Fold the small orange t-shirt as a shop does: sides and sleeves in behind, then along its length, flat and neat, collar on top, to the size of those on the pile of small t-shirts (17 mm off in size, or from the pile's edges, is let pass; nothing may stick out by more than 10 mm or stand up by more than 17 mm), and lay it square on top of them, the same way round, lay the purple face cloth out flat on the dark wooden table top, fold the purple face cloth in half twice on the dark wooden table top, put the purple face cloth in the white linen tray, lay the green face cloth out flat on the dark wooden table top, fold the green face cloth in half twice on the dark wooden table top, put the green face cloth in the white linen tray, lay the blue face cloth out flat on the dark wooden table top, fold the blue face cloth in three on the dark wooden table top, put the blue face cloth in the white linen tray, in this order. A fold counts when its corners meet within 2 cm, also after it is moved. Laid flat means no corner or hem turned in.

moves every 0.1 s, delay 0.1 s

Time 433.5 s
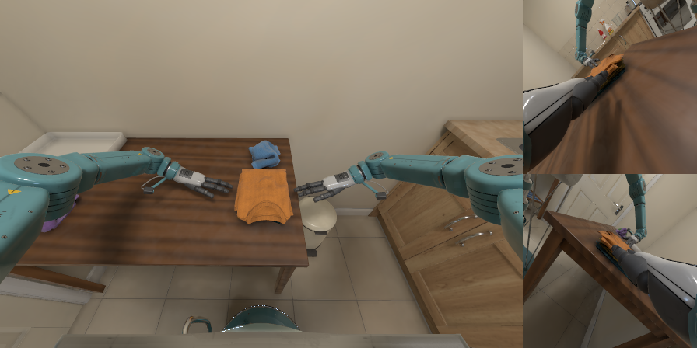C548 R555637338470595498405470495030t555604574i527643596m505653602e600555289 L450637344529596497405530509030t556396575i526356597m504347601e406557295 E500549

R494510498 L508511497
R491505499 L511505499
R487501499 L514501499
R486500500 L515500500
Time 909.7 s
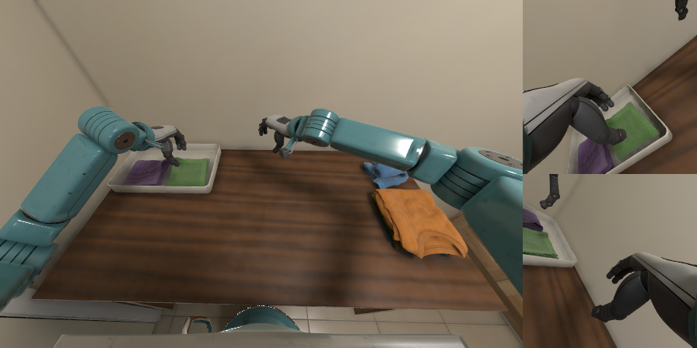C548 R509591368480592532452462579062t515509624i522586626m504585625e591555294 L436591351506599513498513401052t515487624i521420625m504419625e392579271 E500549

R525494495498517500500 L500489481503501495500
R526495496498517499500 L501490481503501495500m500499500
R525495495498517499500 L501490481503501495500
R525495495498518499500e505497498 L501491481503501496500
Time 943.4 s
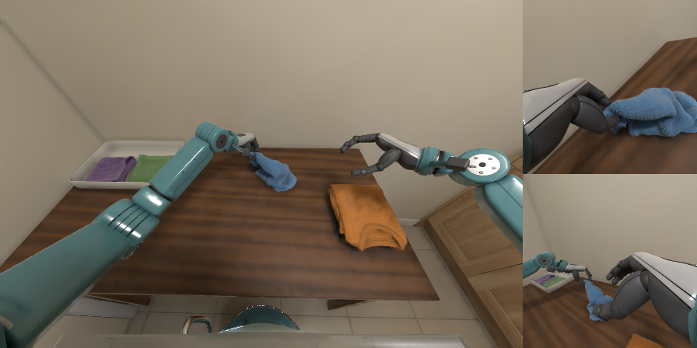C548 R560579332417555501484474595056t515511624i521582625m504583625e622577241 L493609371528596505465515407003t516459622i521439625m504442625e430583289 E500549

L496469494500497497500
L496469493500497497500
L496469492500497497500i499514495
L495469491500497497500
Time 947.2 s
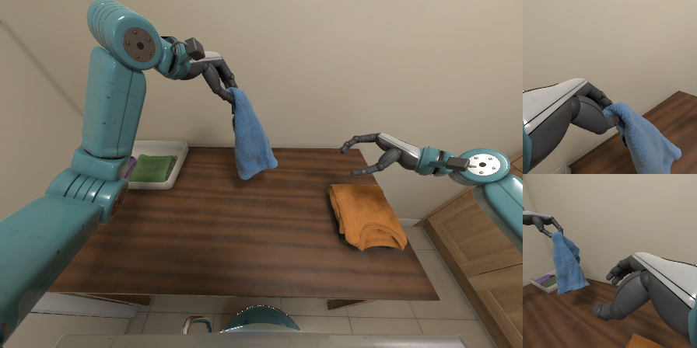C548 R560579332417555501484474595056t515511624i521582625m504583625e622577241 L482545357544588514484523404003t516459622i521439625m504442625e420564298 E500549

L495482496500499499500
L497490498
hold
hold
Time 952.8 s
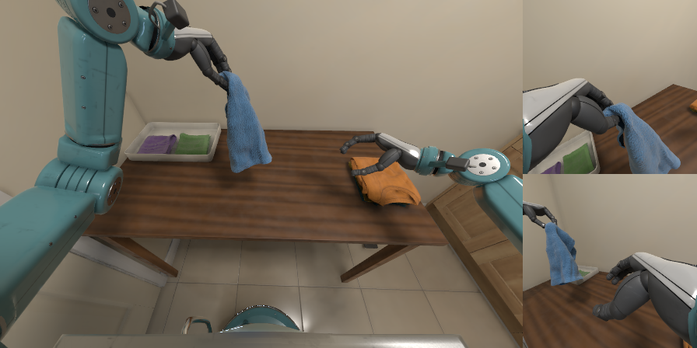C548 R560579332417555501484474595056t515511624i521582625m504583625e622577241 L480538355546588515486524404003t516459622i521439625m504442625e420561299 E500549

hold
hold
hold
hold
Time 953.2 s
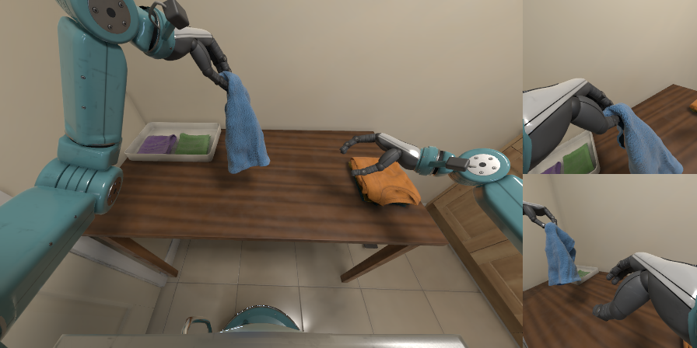C548 R560579332417555501484474595056t515511624i521582625m504583625e622577241 L480538355546588515486524404003t516459622i521439625m504442625e420561299 E500549

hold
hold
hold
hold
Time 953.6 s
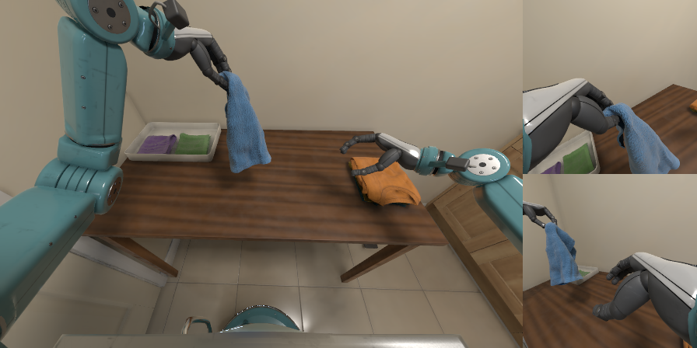C548 R560579332417555501484474595056t515511624i521582625m504583625e622577241 L480538355546588515486524404003t516459622i521439625m504442625e420561299 E500549

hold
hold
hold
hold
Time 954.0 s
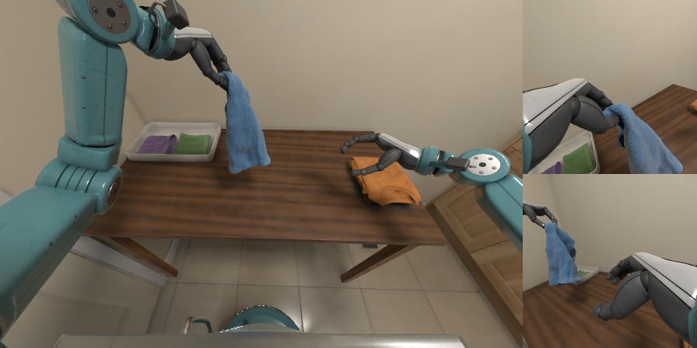C548 R560579332417555501484474595056t515511624i521582625m504583625e622577241 L480538355546588515486524404003t516459622i521439625m504442625e420561299 E500549

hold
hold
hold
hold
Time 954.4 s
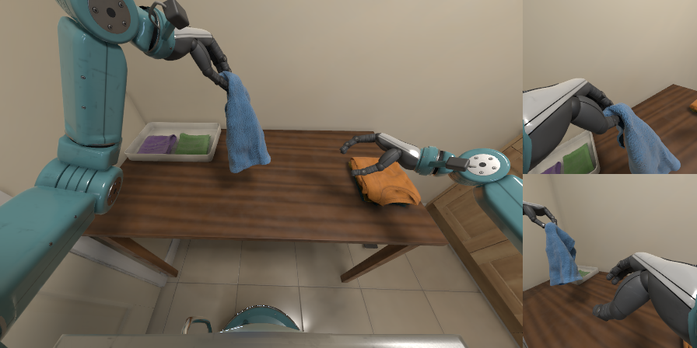C548 R560579332417555501484474595056t515511624i521582625m504583625e622577241 L480538355546588515486524404003t516459622i521439625m504442625e420561299 E500549

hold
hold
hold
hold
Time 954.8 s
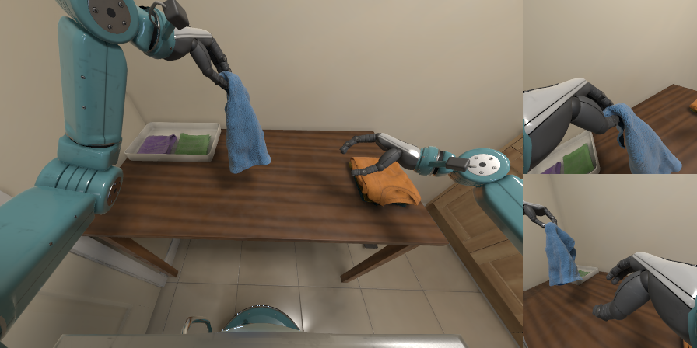C548 R560579332417555501484474595056t515511624i521582625m504583625e622577241 L480538355546588515486524404003t516459622i521439625m504442625e420561299 E500549

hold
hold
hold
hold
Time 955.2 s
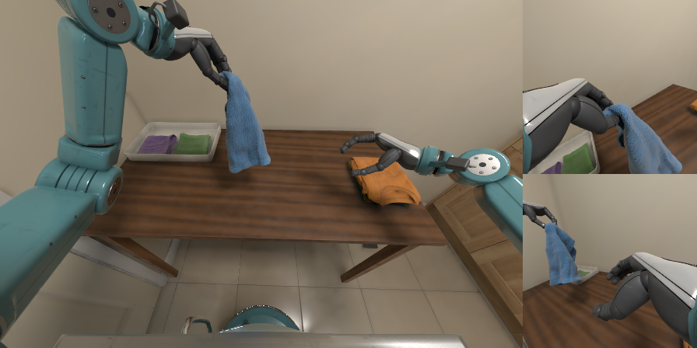C548 R560579332417555501484474595056t515511624i521582625m504583625e622577241 L480538355546588515486524404003t516459622i521439625m504442625e420561299 E500549

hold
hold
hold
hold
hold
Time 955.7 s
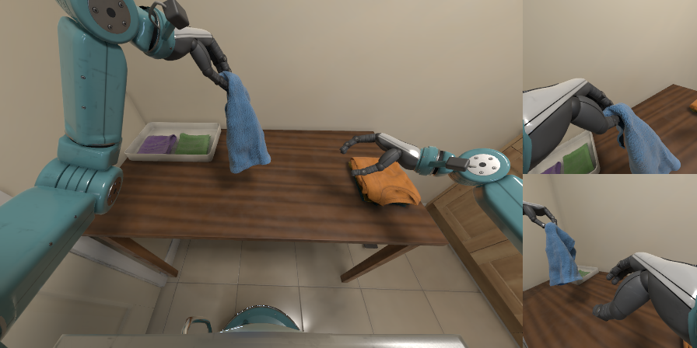C548 R560579332417555501484474595056t515511624i521582625m504583625e622577241 L480538355546588515486524404003t516459622i521439625m504442625e420561299 E500549

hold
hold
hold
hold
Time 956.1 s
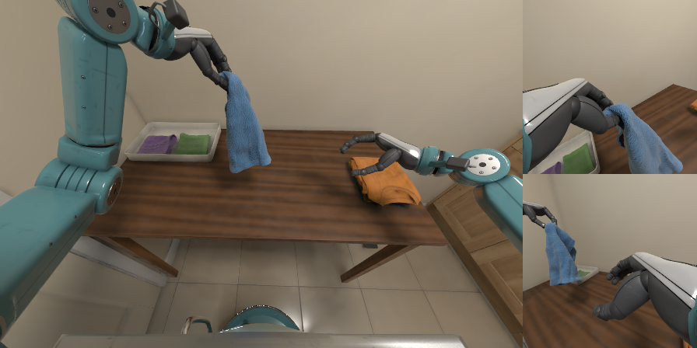C548 R560579332417555501484474595056t515511624i521582625m504583625e622577241 L480538355546588515486524404003t516459622i521439625m504442625e420561299 E500549

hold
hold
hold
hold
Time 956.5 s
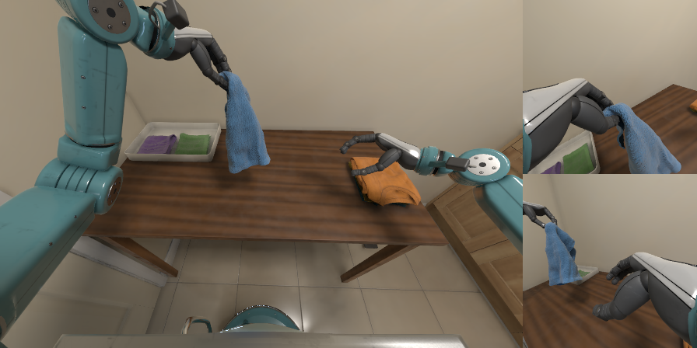C548 R560579332417555501484474595056t515511624i521582625m504583625e622577241 L480538355546588515486524404003t516459622i521439625m504442625e420561299 E500549

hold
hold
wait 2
R500501500 L500500499501503501500
R501502501499500501500 L500500498502506502500
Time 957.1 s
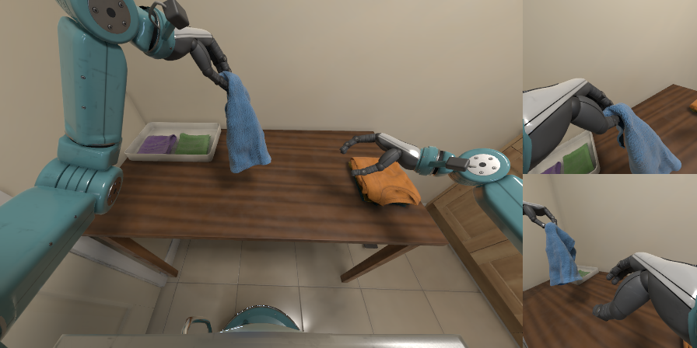C548 R560579332417555501484474595056t515511624i521582625m504583625e622577241 L480538355546588515484524404003t516459622i521439625m504442625e420561299 E500549

R501503501499500502500 L500500497503510503500
R501504501499500502500 L501500496503513503500
R501504501499501502500 L501500495504515503500
R501504502498501502500 L501500494504515504500
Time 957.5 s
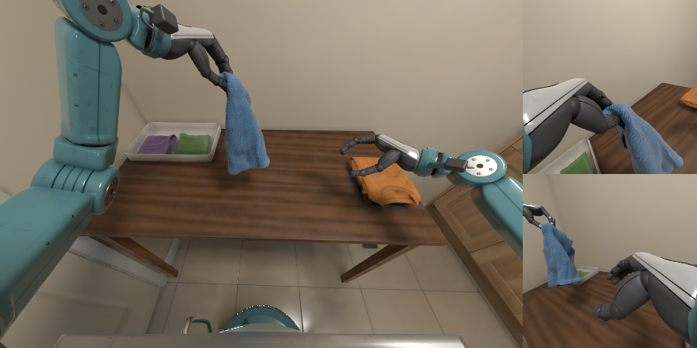C548 R560580332415553500485475596056t515511624i521582625m504583625e622578241 L480539354544589512470527409003t516459622i521439625m504442625e419561298 E500549

R500504502498500503500 L500500495504515504500
R500504502 L501499496504515504500
R501505502499500502500 L501499495504515504500
R501504502499501502500 L501499494504515504500
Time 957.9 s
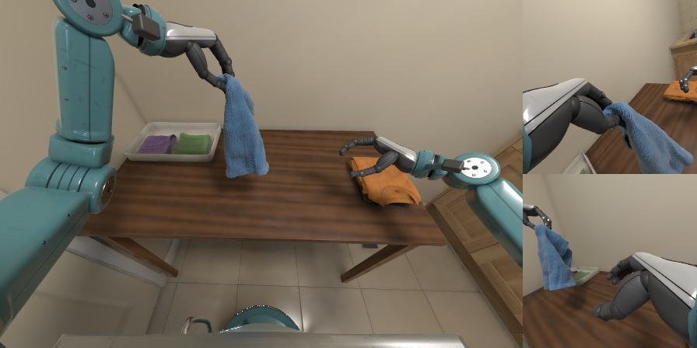C548 R560582333414550499486477596056t515511624i521582625m504583625e620580242 L480539351541591507447530421003t517459622i520439625m504443625e418560298 E500549

R500504502498501503500 L501500495504514504500
R500504502 L501500495503514504500
R500504502499500502500 L502500495503515504500
R500503502499500502500 L502500495504515503500
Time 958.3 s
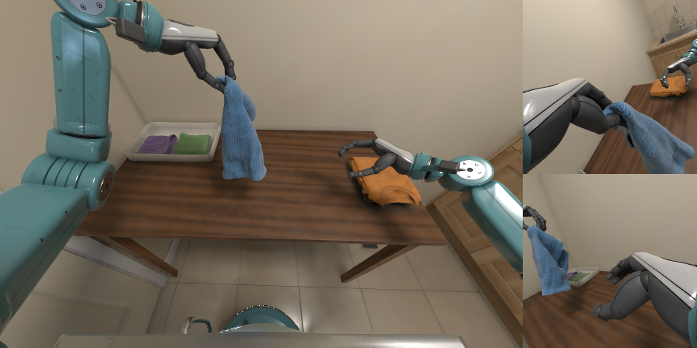C548 R560584334412547499488479597056t515511624i521582625m504583625e619582242 L481539349536593504430530436003t518459623i520439625m504444624e418558299 E500549

R500503502499500503500 L501500495504515502500
R500504502499500503500 L501500495503515501500
R500504502499500504500 L501500495503515500500
R500503503499500504500 L502500495503516500500
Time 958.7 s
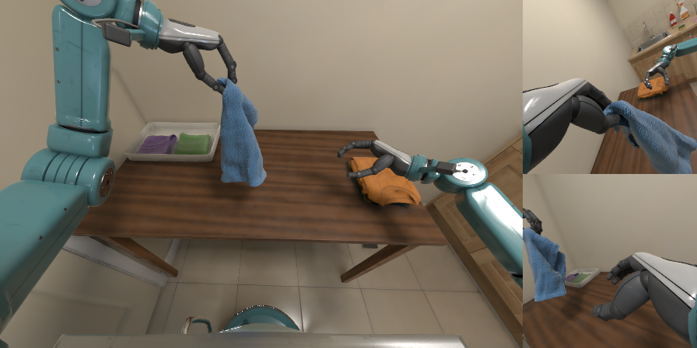C548 R560585335410543498488479597056t515511624i521582625m504583625e617584242 L481539347535594501417532454002t519459623i520439625m504444624e419557300 E500549

R500503503499501503500 L502500495503516500500
R499504502499500503500 L502499495503515500500
R499504502499500504500 L502499495502515499500
R499503503499500504500 L502500494502516499500
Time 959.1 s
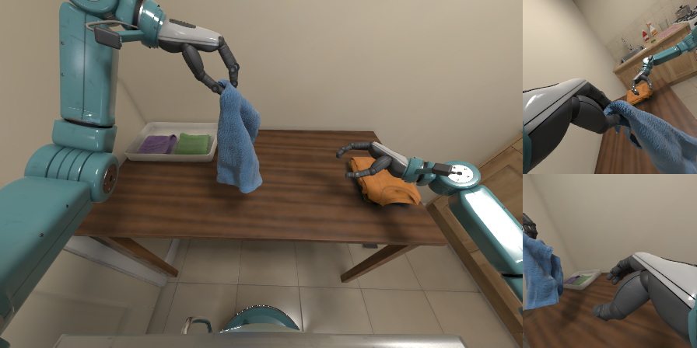C548 R560586336408538498490480597056t515511624i521582625m504583625e615586243 L482538344536593497409534475002t519458623i520439625m504444624e421555301 E500549

R499503503499500503500 L502501494503516500500
R499503503499500503500 L502500495503515500500
R499503503499501504500 L503499495503515500500e504490503
R498503503499501504500 L503500495503515500500e501488503
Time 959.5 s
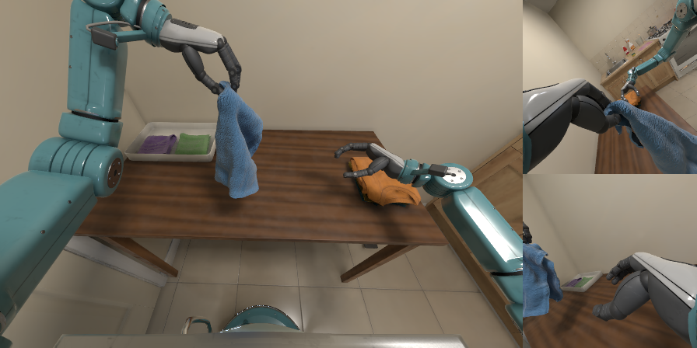C548 R559587337406533498491481598056t515511624i521582625m504583625e613588244 L483539342535593493406535498002t520458622i520439625m504445624e424552302 E500549

R498504503499500503500 L502500495503515500500e499486502
R498504503499500503500 L502500494503516500500e500485502
R498503503499500503500 L503499494503516500500e502484503
R498503503499500503500 L503500495503515500500t497487495e503486503
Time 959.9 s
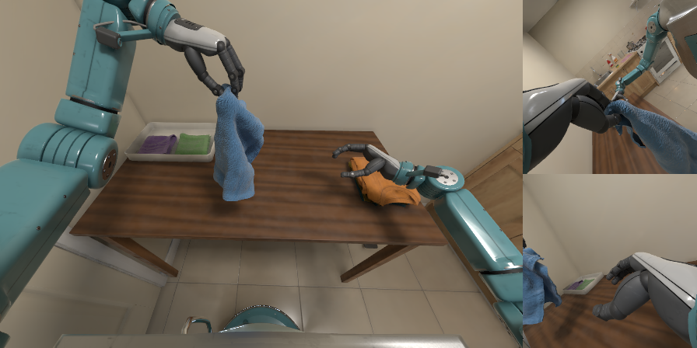C548 R559589338404529498492482598056t515511624i521582625m504583625e611590245 L484539340534594490408535518001t520458622i520439625m504445624e424548303 E500549

R498502503499500503500 L502500496502512500500e503488502
R499502502 L501500497501509500500e503491501
R499501501500500501500 L501499498m500503499
hold
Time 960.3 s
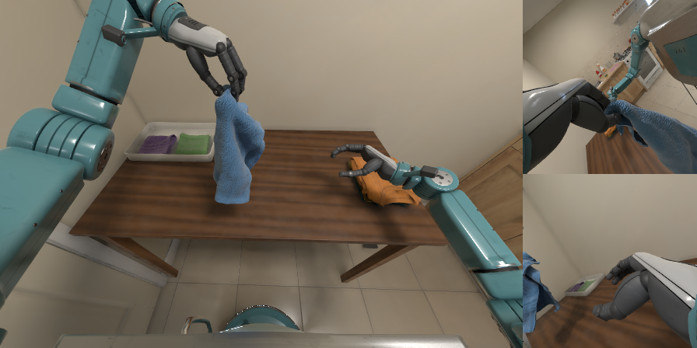C548 R558589339403526497493483598056t515511624i521582625m504583625e610591246 L484539338532594488412534533001t520458623i520439625m504445624e425543304 E500549

L500500500500500500500
hold
hold
hold
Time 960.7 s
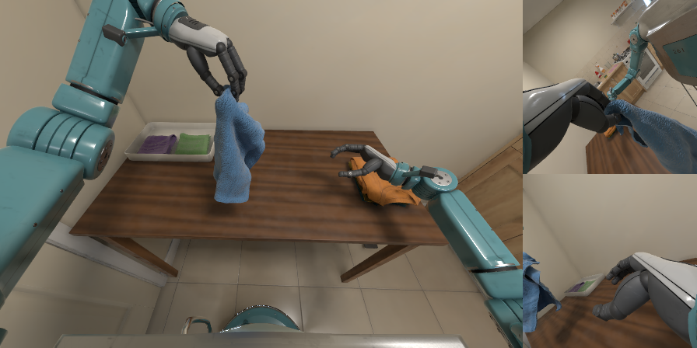C548 R558589339403526497493483598056t515511624i521582625m504583625e610591246 L484539338532594488412534534000t520458623i520439625m504445624e425543304 E500549

R501500500
L501500501
hold
L501500500
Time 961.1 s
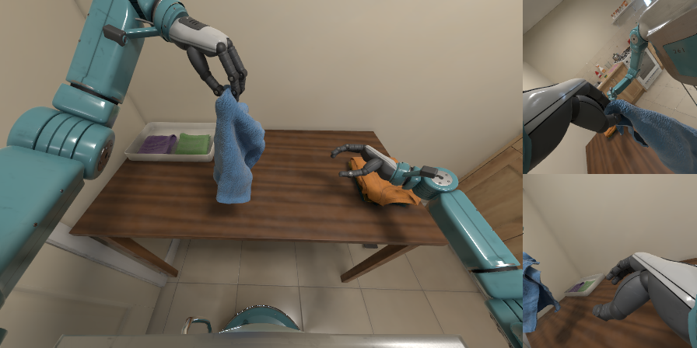C548 R558589339403526497493483598056t515511624i521582625m504583625e610591246 L485539338532594488412534533000t520458623i520439625m504445624e426542304 E500549

hold
hold
hold
hold
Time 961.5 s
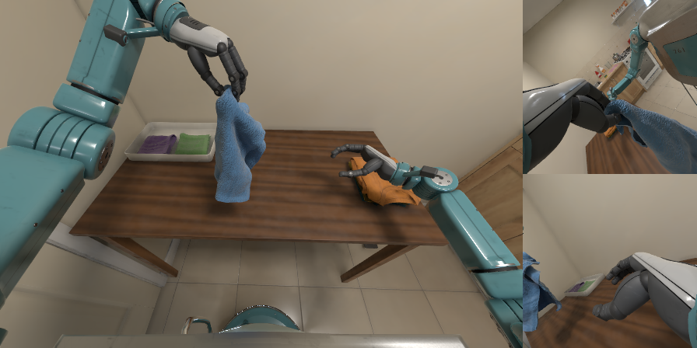C548 R558589339403526497493483598056t515511624i521582625m504583625e610591246 L485539338532594488412534533000t520458623i520439625m504445624e425542304 E500549

hold
hold
hold
hold
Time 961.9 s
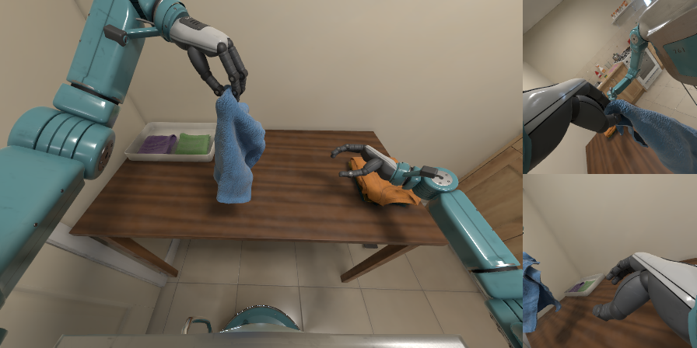C548 R558589339403526497493483598056t515511624i521582625m504583625e610591246 L485539338532594488412534533000t520458623i520439625m504445624e425542304 E500549

hold
hold
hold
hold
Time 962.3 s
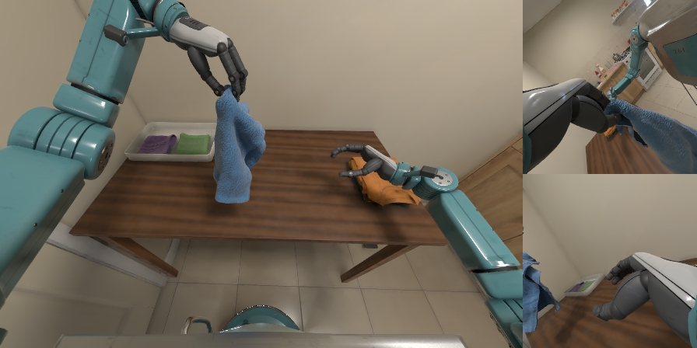C548 R558589339403526497493483598056t515511624i521582625m504583625e610591246 L485539338532594488412534533000t520458623i520439625m504445624e425542304 E500549

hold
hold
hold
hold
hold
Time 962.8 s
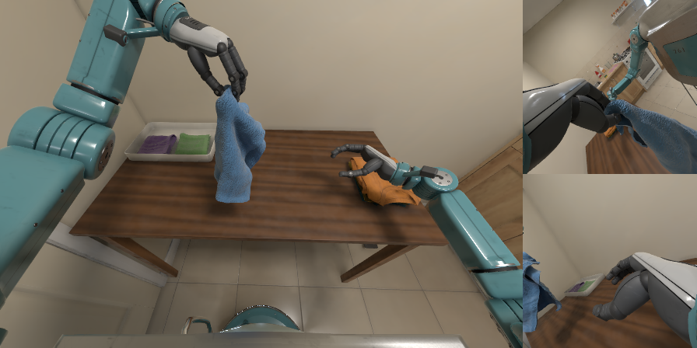C548 R558589339403526497493483598056t515511624i521582625m504583625e610591246 L485539338532594488412534533000t520458623i520439625m504445624e425542304 E500549

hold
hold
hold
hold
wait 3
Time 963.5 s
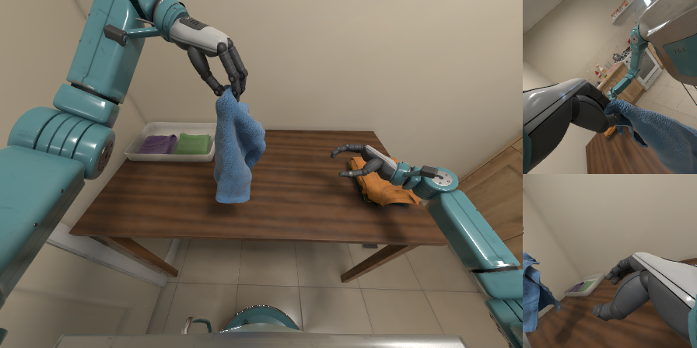C548 R558589339403526497493483598056t515511624i521582625m504583625e610591246 L485539338532594488412534533000t520458623i520439625m504445624e425542304 E500549

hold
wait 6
R494501499498500503500
R487502498495500506500
R478503497492499509500
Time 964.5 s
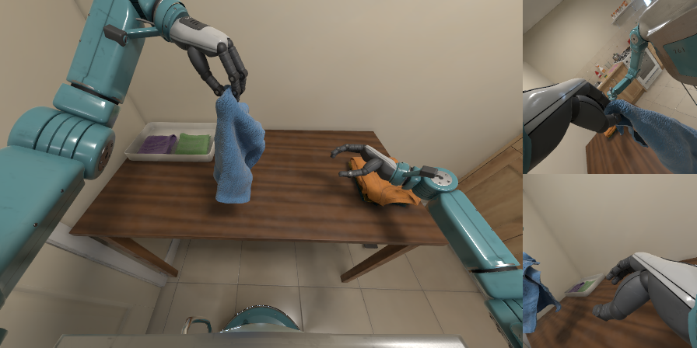C548 R556589339403523497493484599056t515511624i521582625m504583625e608592246 L485539338532594488412534533000t520458623i520439625m504445624e425542304 E500549

R473503496491499511500
R470504495490498512500
R470505495489498512500
R470505495489499512500
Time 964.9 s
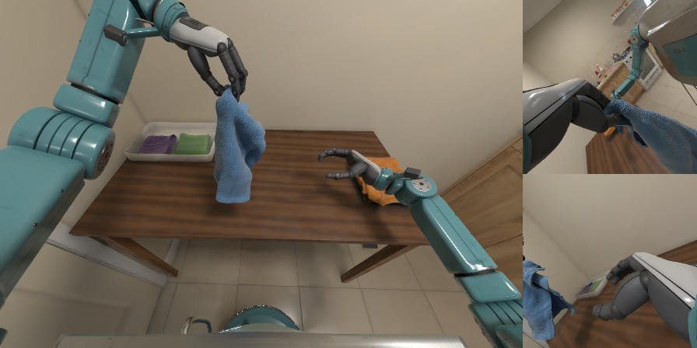C548 R545590337400507493493496600056t515511624i521582625m504583625e603596246 L485539338532594488412534533000t520458623i520439625m504445624e426542304 E500549

R471504494489499512500
R472504493490499512500
R472504493490498512500
R473505493489498512500e488507498
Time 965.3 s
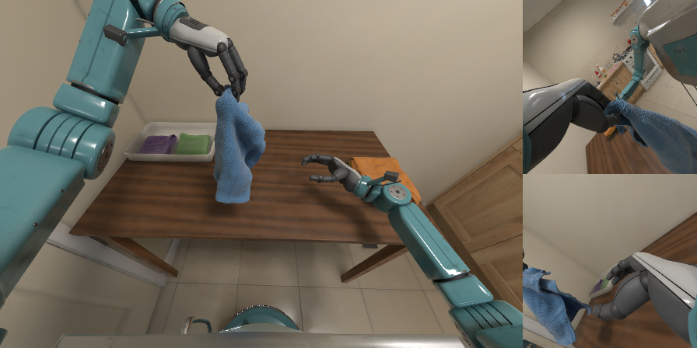C548 R533591335401488492490510599056t515511624i521582625m504583625e597601244 L485539338532594488412534533000t520458623i520439625m504445624e425542304 E500549

R473505493488496511500e490506500
R474505493488495510500
R474504493489494509500
R474504493489494509500
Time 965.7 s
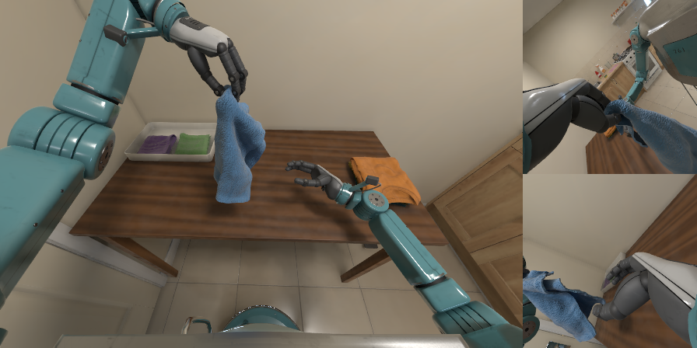C548 R522592332405471489482524595056t515511624i521582625m504583625e592603245 L485539338532594488412534533000t520458623i520439625m504445624e425542304 E500549

R475505492488494509500
R475505491488494509500
R476505491489494509500
R476505490489494510500
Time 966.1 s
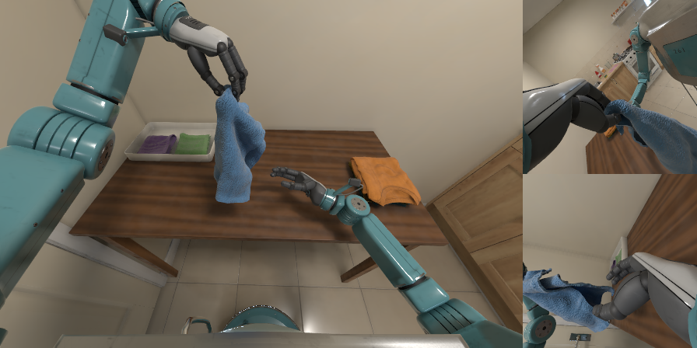C548 R511594328411456487469536588056t515511624i521582625m504583625e586606245 L485539338532594488412534533000t520458623i520439625m504445624e425542304 E500549

R477505490489494509500
R481504492490495507500
R487503495493496505500
R493502497496498503500
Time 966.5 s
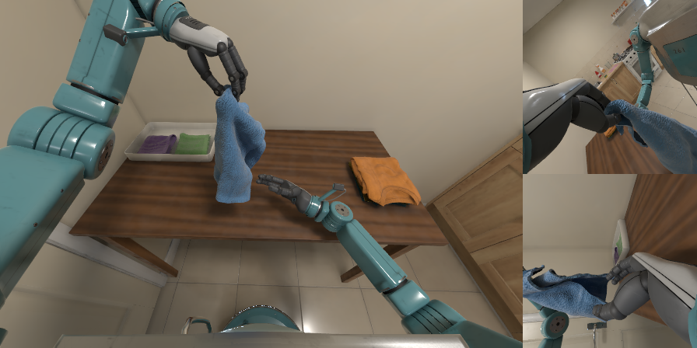C548 R503595325418444488458544579056t515511624i521582625m504583625e581608245 L485539338532594488412534533000t520458623i520439625m504445624e426542304 E500549

hold
hold
hold
R497499498t500504500i500499500m500499500
R492499495t501509500i500495500m500497500
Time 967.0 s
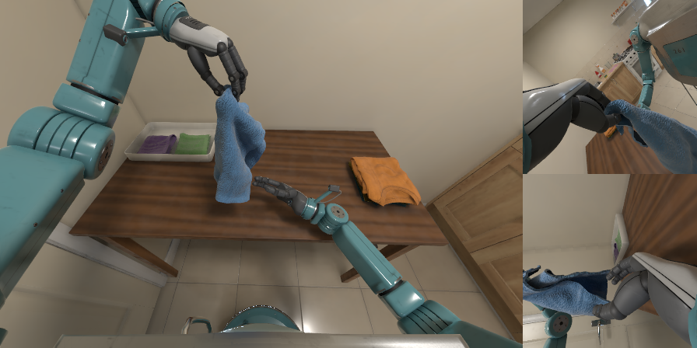C548 R502595324419442488456545578056t515511624i521582625m504583625e580608244 L485539338532594488412534533000t520458623i520439625m504445624e425542304 E500549

R485500491t500504500i500498500m500499500
R481500489t500498500m500499500
R479500488501500500500t500496500
R480500488
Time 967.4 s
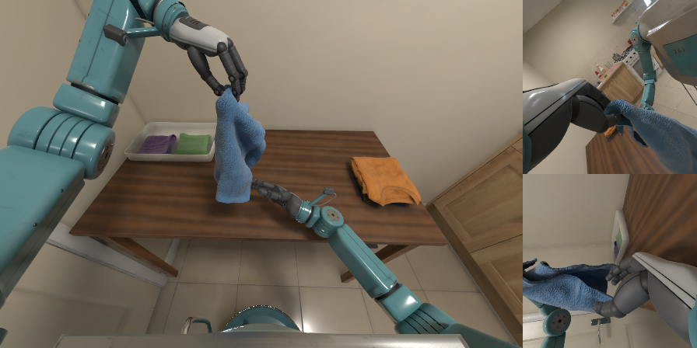C548 R495595321419442488456545578050t515515624i521580625m504581625e577609242 L485539338532594488412534533000t520458623i520439625m504445624e426542304 E500549

R484501490
R489500493
R494500496
hold
